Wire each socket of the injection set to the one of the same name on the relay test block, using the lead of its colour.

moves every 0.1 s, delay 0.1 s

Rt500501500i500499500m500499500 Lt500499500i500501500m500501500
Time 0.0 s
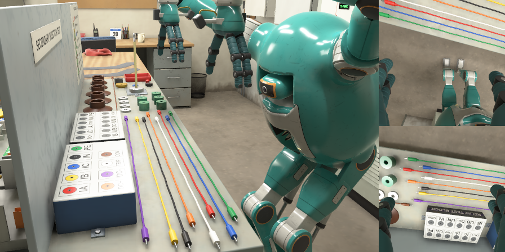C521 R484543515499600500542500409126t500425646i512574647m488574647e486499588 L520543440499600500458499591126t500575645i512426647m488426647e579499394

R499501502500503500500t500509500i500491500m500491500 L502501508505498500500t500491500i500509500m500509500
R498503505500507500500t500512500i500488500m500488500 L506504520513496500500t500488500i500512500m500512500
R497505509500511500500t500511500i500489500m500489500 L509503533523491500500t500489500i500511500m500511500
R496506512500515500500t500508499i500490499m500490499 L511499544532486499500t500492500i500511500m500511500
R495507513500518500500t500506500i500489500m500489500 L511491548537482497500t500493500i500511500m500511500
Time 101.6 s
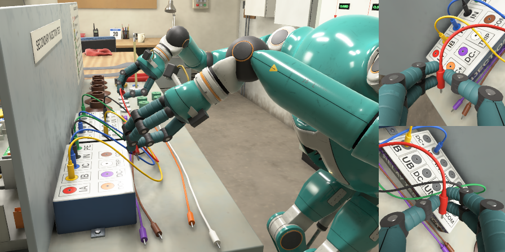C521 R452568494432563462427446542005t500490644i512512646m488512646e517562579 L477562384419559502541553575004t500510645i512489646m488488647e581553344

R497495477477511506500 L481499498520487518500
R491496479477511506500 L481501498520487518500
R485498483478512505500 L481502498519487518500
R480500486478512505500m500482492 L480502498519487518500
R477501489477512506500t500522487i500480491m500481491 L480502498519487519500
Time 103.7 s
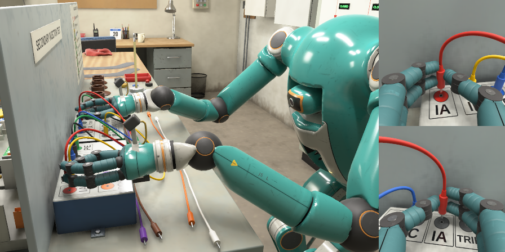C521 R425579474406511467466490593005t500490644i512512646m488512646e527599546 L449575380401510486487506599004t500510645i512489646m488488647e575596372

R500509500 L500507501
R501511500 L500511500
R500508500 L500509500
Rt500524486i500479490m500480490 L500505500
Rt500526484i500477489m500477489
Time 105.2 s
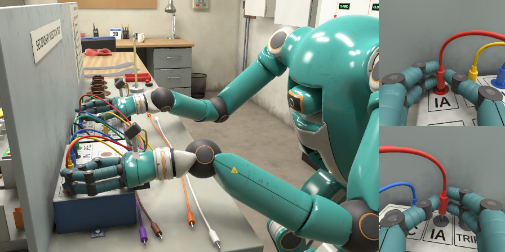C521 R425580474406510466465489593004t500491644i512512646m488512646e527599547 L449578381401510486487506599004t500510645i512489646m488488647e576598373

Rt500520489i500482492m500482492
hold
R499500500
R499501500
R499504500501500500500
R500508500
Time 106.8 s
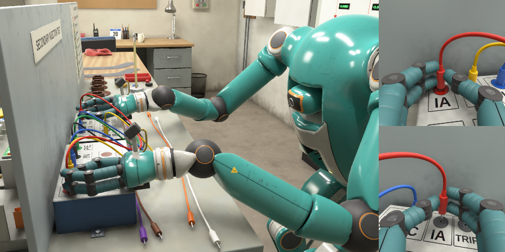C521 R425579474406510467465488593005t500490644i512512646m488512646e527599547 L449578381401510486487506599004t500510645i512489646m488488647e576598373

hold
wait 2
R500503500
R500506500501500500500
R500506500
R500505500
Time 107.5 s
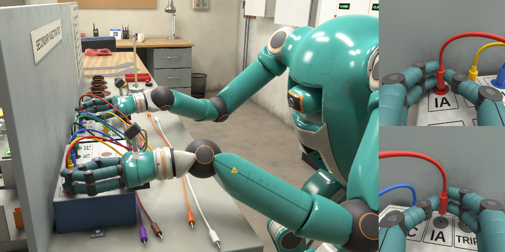C521 R425580474406511467466487593005t500490644i512512646m488512646e527599547 L449578381401510486487506599004t500510645i512489646m488488647e576598373

R500508500
R500511500
R500509500
R500506500500500500500t500522488i500480491m500481491
Rt500525485i500478489m500479489
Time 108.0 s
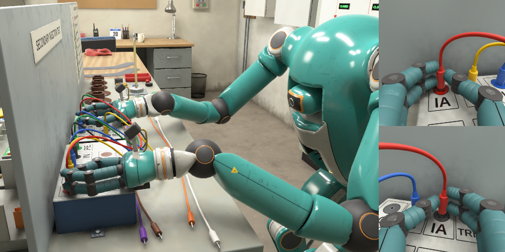C521 R426583474406510467465487593005t500490644i512512646m488512646e529600546 L449578381401510486487506599004t500510645i512489646m488488647e576598373

Rt500528483i500476488m500476488
Rt500529482i500475487m500475487
R500508500 L500507500
R500513500 L500512500
R500516500e504503501 L499516500
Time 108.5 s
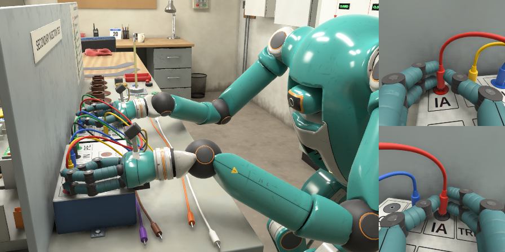C521 R426583474406509466465487593004t500491644i512512646m488512646e529601546 L449578381401509487487506599004t500510645i512489646m488488647e576598374

R499519500 L499518499
R499518500 L499516500
R500518501 L499517500
hold
R499516501 L499516499
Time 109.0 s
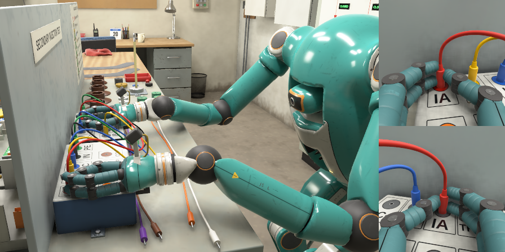C521 R426585474406507466465486593004t500491644i512513646m488512646e530601546 L449580381401507487487506599004t500509644i512489647m488488647e577599375

R499510500 L499509499
R500504500 L499503499
R500502501 L499502499
L500502500
hold
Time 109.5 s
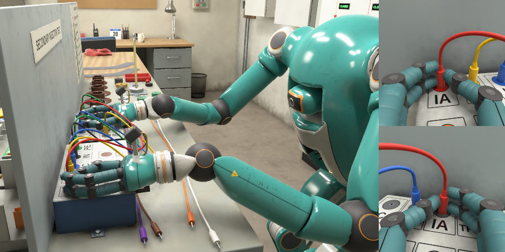C521 R426585474406510466465487593004t500491644i512512646m488512646e529601546 L449580381401509487487506599004t500509644i512489647m488488647e576599374

hold
R500500500500500500500 L500500500500500500500
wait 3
Li500526486
Rt500523486i500479490m500480490 Lt500475485i500521489m500523489
Rt500508495i500491496m500492496 Lt500491495i500508496m500510496
Rt500495501i500502500m500502500 Lt500505500i500497499m500498499
Rt500492502i500504501m500505501 Lt500508501i500495500m500496500
Rt500492502i500505500 Lt500508501i500494501m500496500
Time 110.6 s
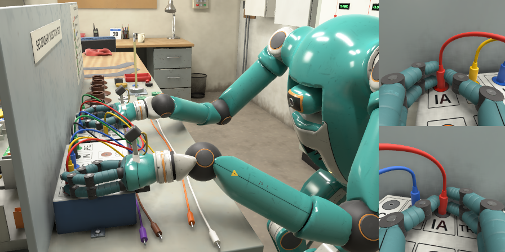C521 R425585474406510466465487593007t500489644i512513646m488512646e529601546 L449580380401509486487506599007t500511645i512488646m488487647e576599374

Rm500504500 Li500496501m500496500
Rt500499500i500501500m500501500 Lt500501500i500498500m500499500
hold
R509498504 L509498501i500501500
R521493508 L520494503
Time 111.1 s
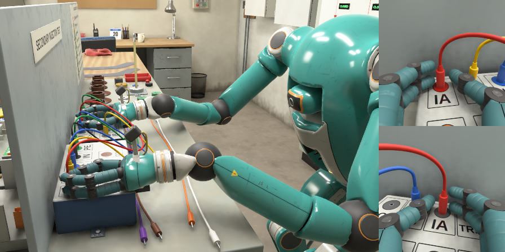C521 R426584474406510466465487593018t500482646i512517647m488517647e529601546 L449580381401509487487506599018t500518645i512483646m488483647e576599374

R535484513e513506520 L534486505
R545475516500500499500e513504526 L543479506500500499500
R543474516506495496500e501490534 L541478505497504496500
R534478514513489492500e486471542 L533481504494508491500
R527483515518486489500e478456547 L527484502491512485500
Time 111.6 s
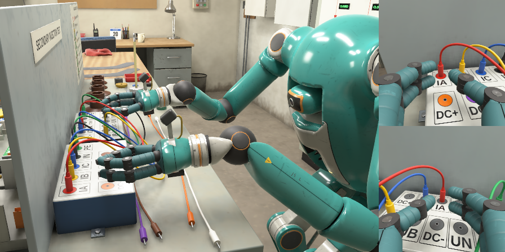C521 R444575481408513464463485591017t500482645i512516647m488516647e534601558 L467572383401512488489508599017t500518645i512484647m488484647e588598367

R523488517519485487500 L525488500489515481500
R520491521520484487500 L526493497488517479500
R516495525520483487500 L526499494488517479500
R513498528520483487500 L524504491488517479500
R512499529519484487500 L522508489488517479500
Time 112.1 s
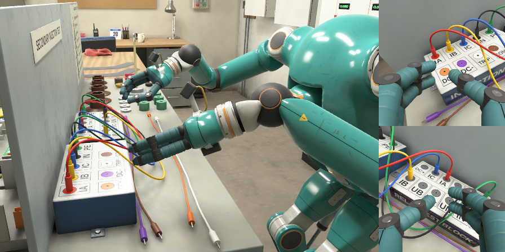C521 R457570491426547451434468568017t500482645i512516647m488516647e525576581 L481567383410543509522526594017t500518645i512484647m488484647e596566344

R512499529519484487500 L522509488488517479500
R512499527519484487500 L522510489488517479500
R512500527519484488500 L521510490488517479500
R512501526519484488500 L521511490488517479500
R512504526519484487500 L521511490488517479500
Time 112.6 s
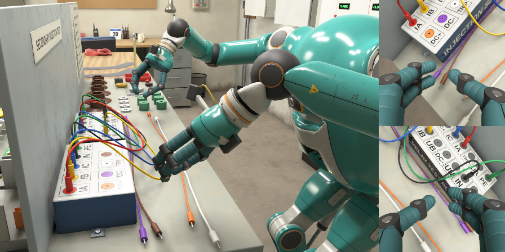C521 R464570506455578457411467533017t500482645i512516647m488516647e525554591 L494573377438576519560530574017t500518645i512484647m488484647e598545339

R512508525519484487500 L521511490488517479500
R510514523520484488500 L521511490487517479500
R508518520520484488500 L520512491487517479500
R507522516519484488500 L518515492488517479500
R506526513519485488500e486494484 L515519493488517479500
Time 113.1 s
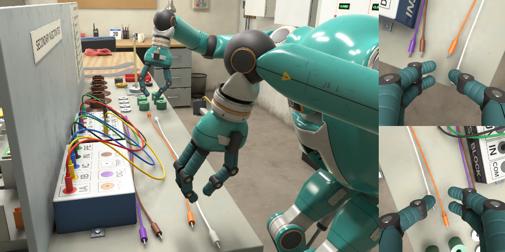C521 R471576520485597480401484495017t500482645i512516647m488516647e520547588 L506579372477597513589515544017t500518645i512484647m488484647e588542341

R504526508515489491500e490491489 L509520495491512485500
R502524504509493495500e494495493 L504521498494506492500
R501516501504497498500e498498498 L501515500497502497500
L500506501499501499500
R500501500
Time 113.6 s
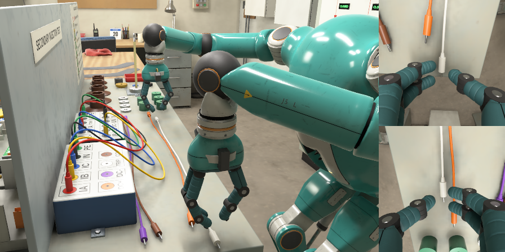C521 R473589524501600501403502476017t500482645i512516647m488516647e515545583 L511589370502600500597498525017t500518645i512484647m488484647e579546344

hold
Rt500502500i500498500m500498500 L500501500t500498500i500501500m500502500
R500506498499501500500t500503499i500497499m500497499 L500506500t500497499i500503499m500502499
R500513496t500501500i500498500m500498500 L501513500500499500500t500499500i500501500m500502500
R500516496499501500500t500503499i500497499m500497499 L501516500t500497499i500503499m500503499
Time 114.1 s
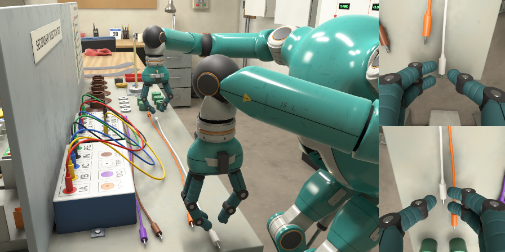C521 R473590524501600501403501477013t500484645i512515646m488515646e516545583 L511591370502600500597498525014t500516645i512485646m488485646e579546344

R500514498t500500501i500500501m500500501 L500515499t500500501i500499500m500500501
R500511500 L500512500
R500509500i500501500m500501500 L500508500i500499501
R500507500 L500506500
R500505500 L500505500
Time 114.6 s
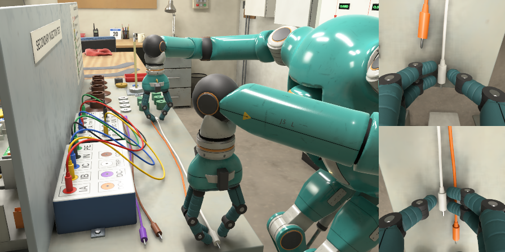C521 R473597523501600500403501477013t500484646i512514647m488514647e516548583 L511597370502600500597498526014t500516646i512485647m488485647e580549344

R500503500 L500503500
hold
hold
Rt500506499i500496500m500496500 Lt500494500i500506500m500506500
hold
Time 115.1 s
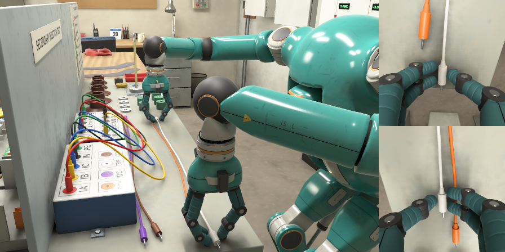C521 R473597523501600500403501477013t500485646i512514646m488514646e516549583 L511598370501600500597499526013t500516646i512486647m488486647e580550344

Ri500496500 Lt500494500m500506500
Rt500501500i500499500m500499500 Lt500497499i500502499m500502499
Rt500504498i500497499m500497499 Lt500495497i500504498m500504498
Rt500505498i500496499
R500501500500500499500
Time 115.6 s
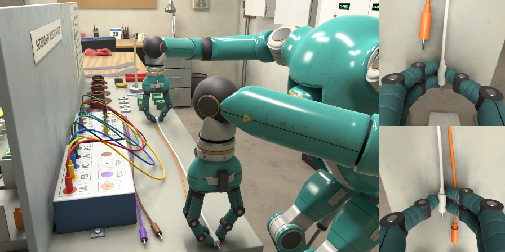C521 R473597523501600500403501477007t500488645i512512647m488512646e516549583 L511598370501600500597499526007t500512646i512488647m488488647e580550344

R501499500 L500499500
R501496500 L500496500
R500493500t500503499i500498499 L500493500
R499493499 L500493500
R500496500 L500496501
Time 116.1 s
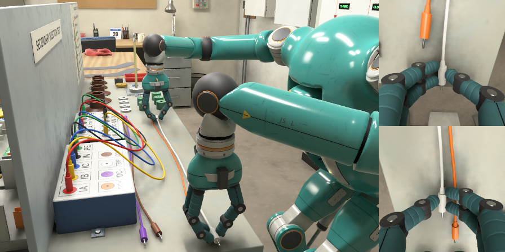C521 R473596523502600500403502477007t500488645i512512647m488512646e516548583 L511596370502600500597498526007t500513646i512489647m488489647e580549344

R500499500
hold
hold
R498495498500500503500 L497495505499500503500
R496490495500499507500 L493490510497501507500
R491485493499499512500 L487485514495502510500
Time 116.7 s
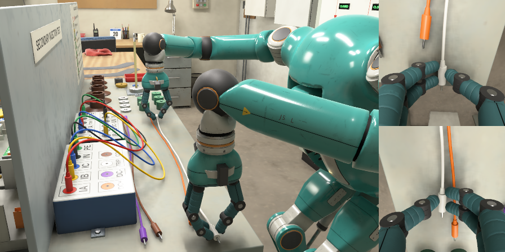C521 R473594523500600500403500477007t500488645i512512647m488512646e516547582 L511595371500600500597500526007t500513646i512489647m488489647e580549344

R487483492499499514500 L482482517494502512500
R483483491500498515500 L477481516494502514500
R481486490500498516500 L475482513494502514500
R479488490499499516500 L474482510493502514500
R479488490499499516500 L473482510493502514500
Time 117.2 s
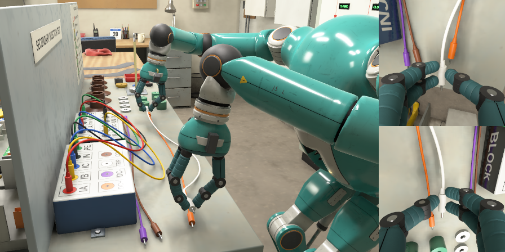C521 R465586518475597499406475475007t500488645i512512647m488512646e515545582 L500585378478597490595524521007t500513646i512489647m488489647e575548346

R478490490499498514500 L473483510494502513500
R477493490500498511500 L472484510495501511500
R476498491500499506500 L470491510497501506500
R477502491 L470498510
R482506493500500501500 L476504507
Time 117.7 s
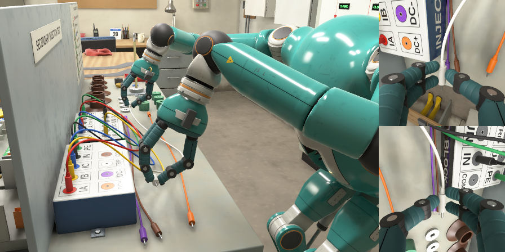C521 R452581513455589497415456473007t500488645i512512647m488512646e513546579 L485577383458589481588545515007t500513646i512489647m488489647e566548351

R489508496 L485508504
R493510499 L491509501
R495510499 L494510499
R496511498e499502498 L495512503
R498511496 L496512507
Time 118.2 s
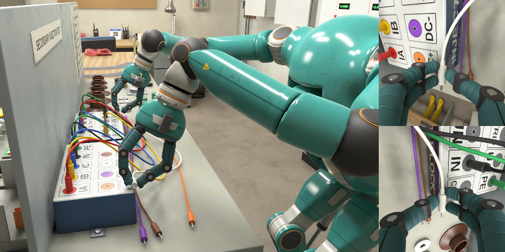C521 R445585511454589497415455473007t500488645i512512646m488512646e511549575 L476581385458589481588545515007t500512645i512489647m488489647e560550355

R499509497 L497512506
R500508498i500497500m500496499
Rt500504499
hold
Rt500507498i500494499m500493498 Lt500494498i500507498m500508497
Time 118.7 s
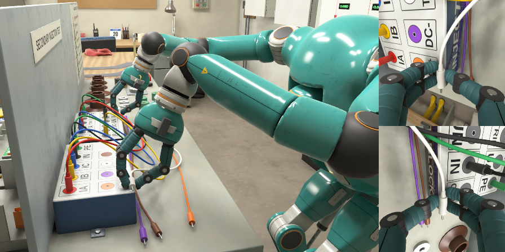C521 R445586510453588497416454473007t500489645i512512646m488513647e510549574 L475582387457588481587546515007t500512645i512488646m488487647e559552356

Rt500516492i500486495m500485494 Lt500484493i500515494m500516493
Rt500527484i500478490m500477489 L499508502t500474485i500523489m500524488
R500504499t500531480i500474487m500474487 L499504501t500470481i500527486m500528485e500497500
R500499500500500498500 L500499500t500470480m500526486
R502490501499501499500 L503491499501499500500i500526487
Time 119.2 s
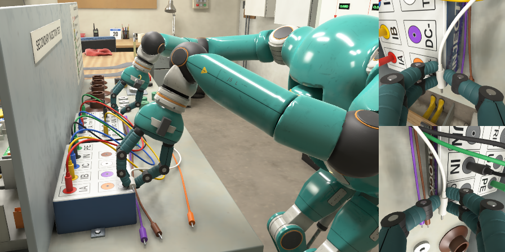C521 R445586510453588497415454473004t500491644i512512646m488512646e510549574 L475582387457588481588546515004t500510644i512489646m488489646e559551356

R505480502495502500500 L506482500503498503500
R508475502485504501500 L507477502510494509500
R508476502476508502500 L507478504517489514500
R506476500472509502500 L505481507520487518500
R505477497471509502500 L503483512521487519500
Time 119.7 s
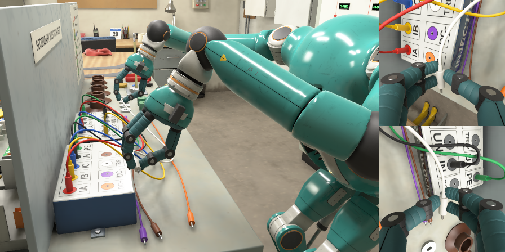C521 R448575510451584478415448494004t500491644i512511646m488512646e515546582 L478572388446583491577554534004t500510644i512489646m488488646e564550352

R502479492471510503500 L500486515521487518500
R498482488471510503500 L498488517521487519500
R492487486471509502500e512514510 L497491519521486519500
R488493485471509502500 L496492520521486519500
R484498485471510503500 L495492521521487519500
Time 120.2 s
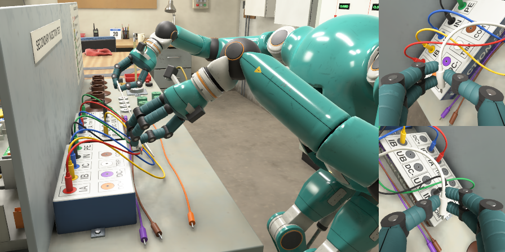C521 R446565504440561448420452536004t500491644i512511646m488512646e524550591 L477564397420560502543554572004t500510644i512489646m488488646e573560349

R482500485471510503500 L495492520520487519500e499534515
R481502485471509503500 L492493519521487519500e496538521
R481502484471509503500 L489493517521487519500e493542528
R482502485472509503500 L485495513520487518500e493541533
R483502486475509503500 L483498508518488517500
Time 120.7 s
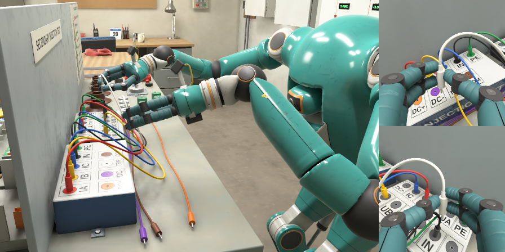C521 R436565495428525435431478569004t500491644i512511646m488512646e527571586 L472560407404529498507530595004t500510644i512489646m488488646e572580359

R486501489483507502500 L485499503514490514500
R489502490490504501500 L487501500511492511500
R487500489 L485503498508494508500
R484504486 L483509498505496505500
R482513485 L485519498e502508508
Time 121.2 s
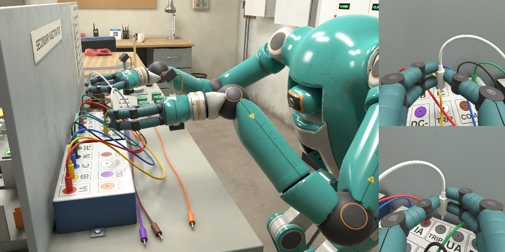C521 R428565489422509438437493578004t500491644i512511646m488512646e527588572 L463560407401510487488507599004t500510644i512489646m488488646e570595375

R484523486500500500500 L490528499e508509504
R490527492 L495530499e512511504
R497527498 L499526500e512511505
R500518501 L500516501
R501507500 L500506500
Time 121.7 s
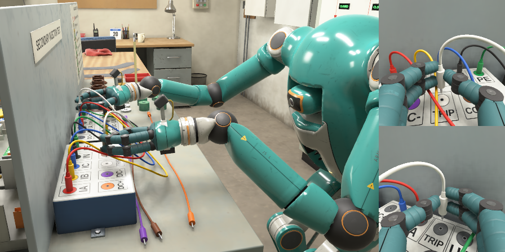C521 R423577485422509438437493578004t500491644i512511646m488512646e525590566 L460573407401510486487506599004t500510644i512489646m488488646e574600378

hold
hold
hold
R500503499501500500500 L500502501499501500500
R501506498502500500500 L499505501
R501506498 L499506500499501499500
